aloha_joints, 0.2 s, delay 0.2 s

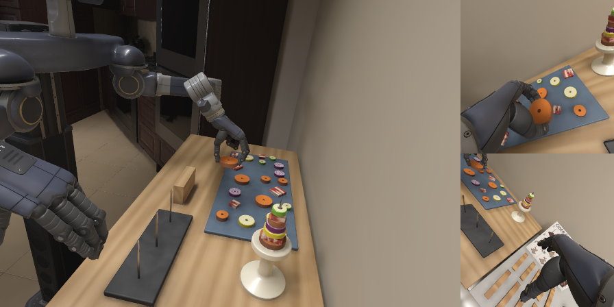R joints 75 81 -42 82 90 -103 -24, 443 -433 273, -1 1 -100, 88 48 0, 96, tips 15 -12 123, 21 106 124, 4 106 125, -13 107 122, -28 104 102. L joints 35 88 -77 106 54 -95 86, 514 114 169, 4 -11 -99, -95 -32 0, 50, tips 15 -13 125, 23 -78 125, 6 -78 125, -10 -42 56, -22 -42 51. Torso joints 582. Base. Camera 717 -625 542, -24 88 -42, 94 32 12
[0.616, 1.533, -1.346, 1.857, 0.943, -1.651, 1.508, 0.52, 0.015, -0.013, 0.125, 0.023, -0.078, 0.125, 0.006, -0.078, 0.125, -0.010, -0.042, 0.056, -0.022, -0.042, 0.051, 1.316, 1.421, -0.726, 1.434, 1.570, -1.795, -0.415, 1.00, 0.015, -0.012, 0.123, 0.021, 0.106, 0.124, 0.004, 0.106, 0.125, -0.013, 0.107, 0.122, -0.028, 0.104, 0.102, 0.582, 0.000, 0.000, 0.000]

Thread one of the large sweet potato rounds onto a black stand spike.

[0.268, 1.567, -1.370, 1.742, 0.927, -1.771, 1.709, 0.37, 0.016, -0.025, 0.124, 0.023, -0.072, 0.125, 0.006, -0.072, 0.124, -0.010, -0.043, 0.055, -0.021, -0.041, 0.052, 1.316, 1.418, -0.727, 1.435, 1.569, -1.794, -0.416, 1.00, 0.015, -0.012, 0.123, 0.021, 0.106, 0.124, 0.004, 0.106, 0.125, -0.013, 0.107, 0.122, -0.028, 0.104, 0.102, 0.583, 0.000, 0.000, 0.000]
